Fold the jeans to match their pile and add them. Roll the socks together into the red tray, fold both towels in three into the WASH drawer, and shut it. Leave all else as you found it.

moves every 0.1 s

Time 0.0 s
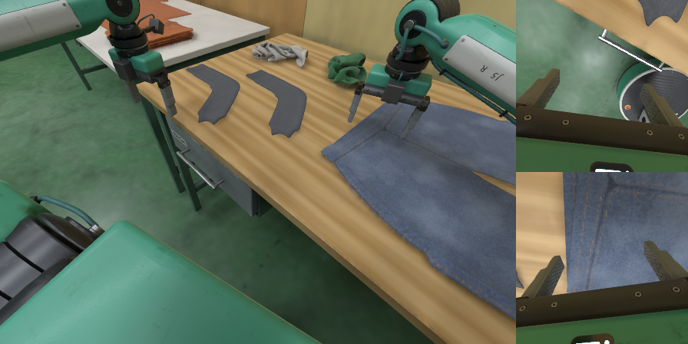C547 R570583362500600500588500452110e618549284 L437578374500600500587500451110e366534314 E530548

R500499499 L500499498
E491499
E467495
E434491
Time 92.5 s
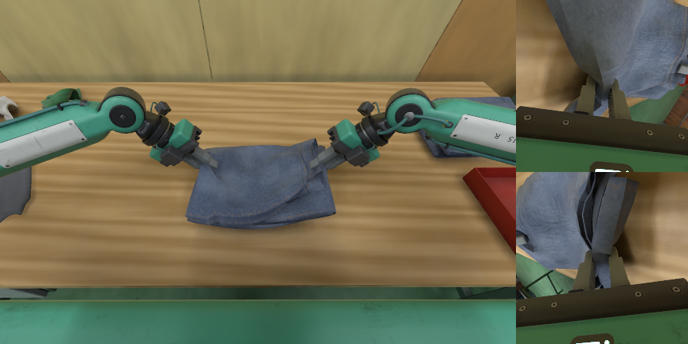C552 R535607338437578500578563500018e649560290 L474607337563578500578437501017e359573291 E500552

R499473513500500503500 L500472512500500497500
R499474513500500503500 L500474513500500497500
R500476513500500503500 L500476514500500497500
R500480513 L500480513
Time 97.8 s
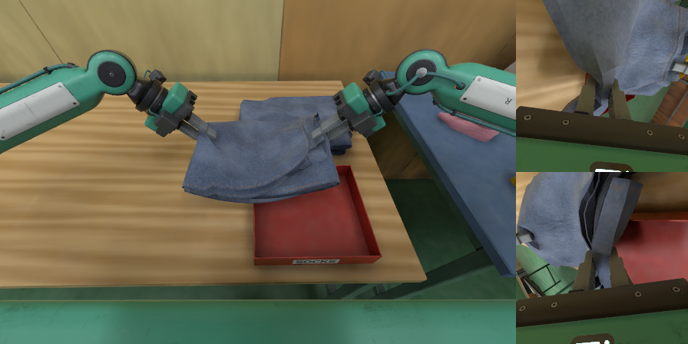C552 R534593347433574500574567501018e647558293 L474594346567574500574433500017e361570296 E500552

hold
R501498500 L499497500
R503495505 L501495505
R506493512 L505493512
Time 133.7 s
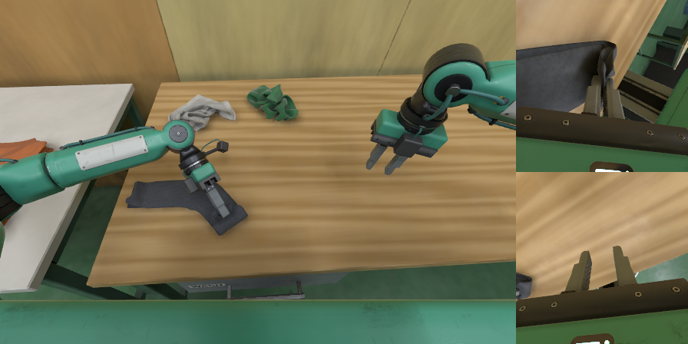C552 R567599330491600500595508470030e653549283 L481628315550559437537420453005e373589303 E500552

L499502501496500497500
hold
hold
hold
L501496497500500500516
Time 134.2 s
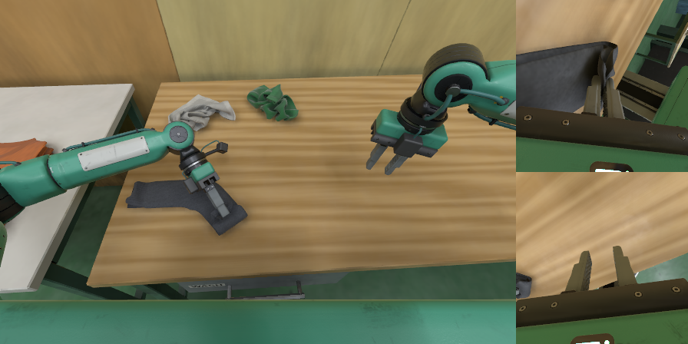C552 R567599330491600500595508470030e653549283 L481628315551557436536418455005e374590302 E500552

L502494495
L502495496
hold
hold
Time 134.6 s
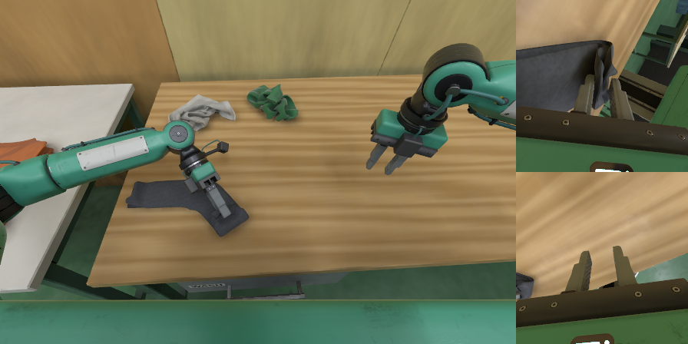C552 R567599330491600500595508470030e653549283 L482627314551557436536418455021e374590303 E500552

hold
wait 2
L492495509502500501500
L485490518504500503500
L486485517508500506500
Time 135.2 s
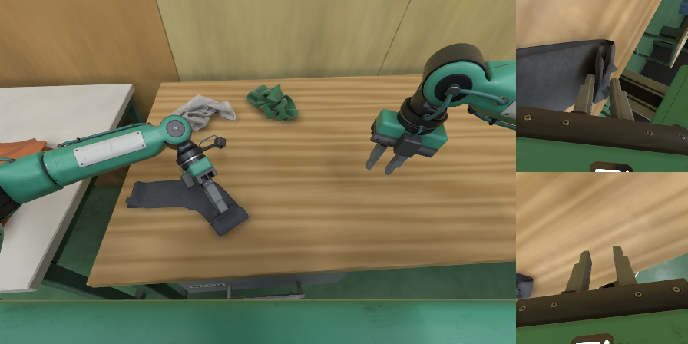C552 R567599330491600500595508470030e653549283 L479625318550560437537420453021e373588303 E500552

L492482509512500509500
L496479503515500512500e498472509
L498480500515500512500e502472511
L500485499515500512500e504475511
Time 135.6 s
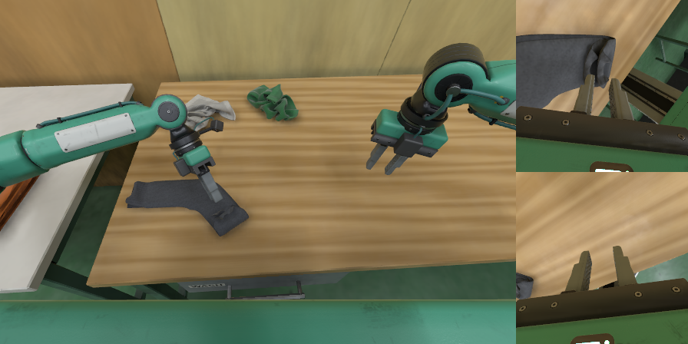C552 R567599330491600500595508470030e653549283 L477617321540577451548437440021e372577306 E500552

L501491499515500511500
L501495498515500512500
L501498496514500512500
L503500494514500511500
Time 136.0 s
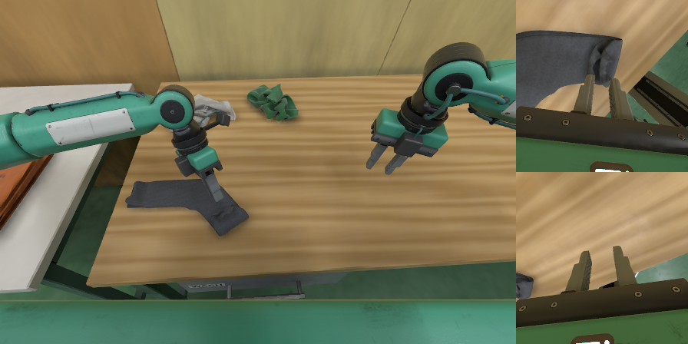C552 R567599330491600500595508470030e653549283 L477615320527590467557457430021e375569310 E500552

L504501493515501511500
L506500492515501512500
L507499491515500512500
L508499489514500512500
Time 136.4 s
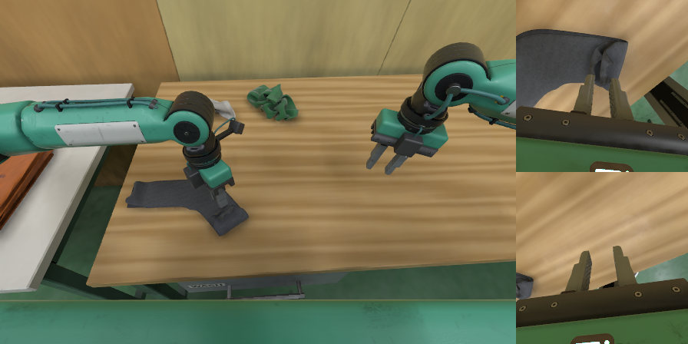C552 R567599330491600500595508470030e653549283 L480615317508599490562487423021e383563317 E500552

L509499487514500512500
L509499487514500511500
L508499488513500509500
L506499490510500507500
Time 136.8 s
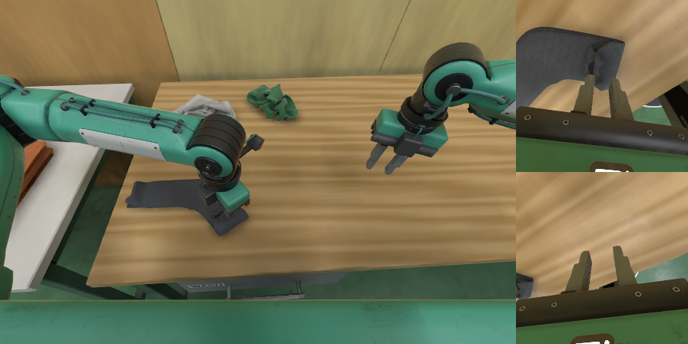C552 R567599330491600500595508470030e652549283 L483615313494600508562510422021e397558325 E500552

L505499492507500506500
L502499495504500503500
hold
hold
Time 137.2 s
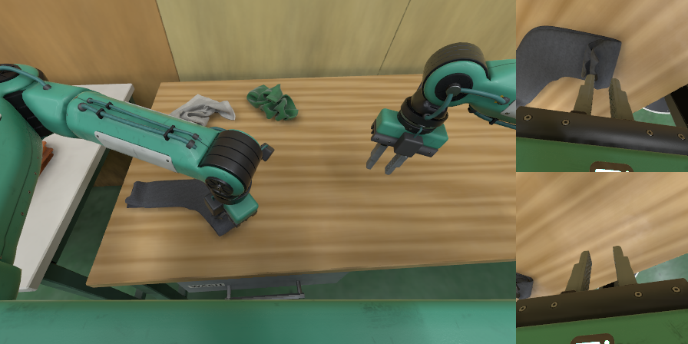C552 R567599330491600500595508470030e652549283 L485615310487598517561521424021e403556328 E500552

L499499499
L500501500500500500515
L501511501498501499500
L501522502497501498500
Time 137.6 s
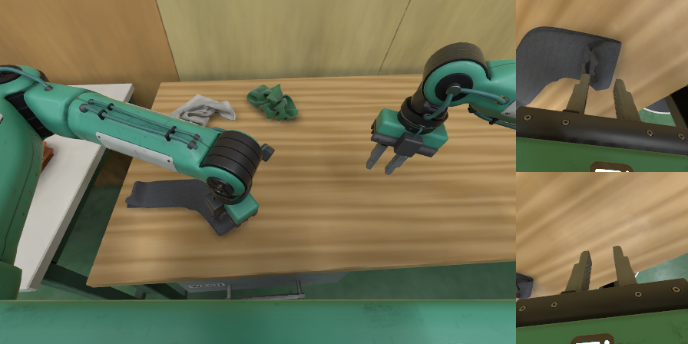C552 R567599330491600500595508470030e652549284 L485617311488598515561520423036e403558328 E500552

L501527503497500497500e493516497
L501526502497500497500e494517496
L500515501e496512497
Le497503499
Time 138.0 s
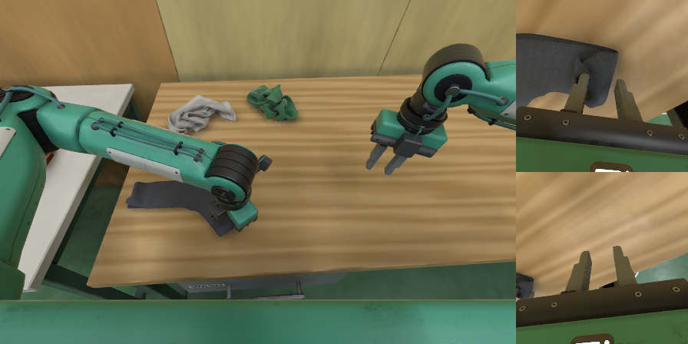C552 R567600330491600500595508470030e652549283 L486627312491599511561514422036e401565327 E500552

L499501499
hold
hold
hold
L499499500
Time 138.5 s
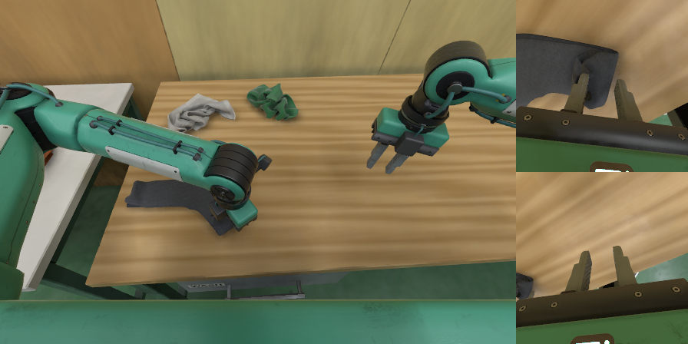C552 R567599330491600500595508470030e652549283 L486626312491599511561515422036e401563327 E500552

L499498500
hold
hold
hold
L499502499
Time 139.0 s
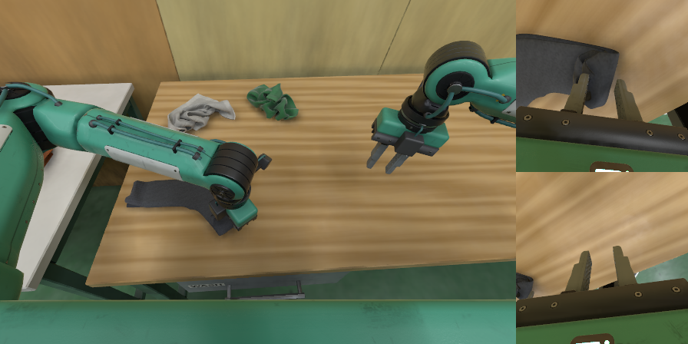C552 R567599330491600500595508470030e652549283 L486626312491599511561515422036e401563327 E500552

L499505499
L499507499
L499508499
L500509499
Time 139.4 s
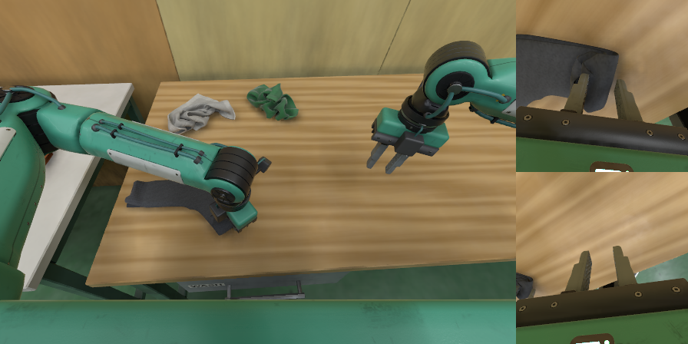C552 R567599330491600500595508470030e652549283 L486629312491599511561515422036e401565327 E500552

L500509499
L499507499
L499505500
hold
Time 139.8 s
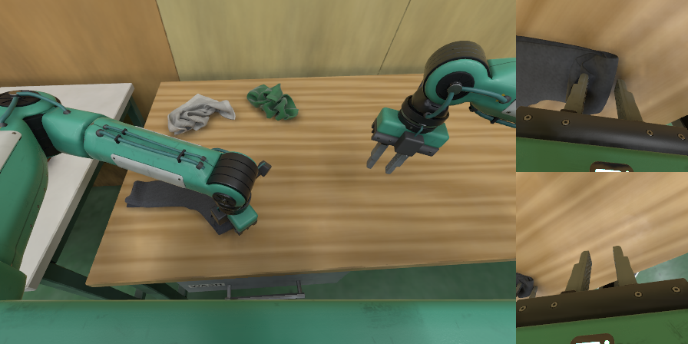C552 R567599330491600500595508470030e652549284 L486631312491599512561515422036e401567327 E500552

hold
hold
hold
L497502502502500502487
L495502504505500504500
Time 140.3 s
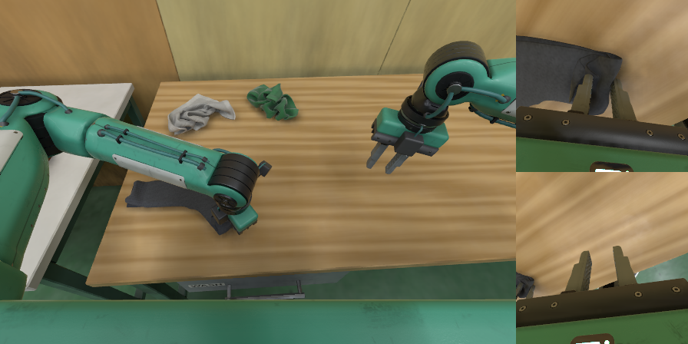C552 R567599330491600500595508470030e652549284 L485631313489598514561518423023e402566327 E500552

L496502502504500503500
hold
hold
hold
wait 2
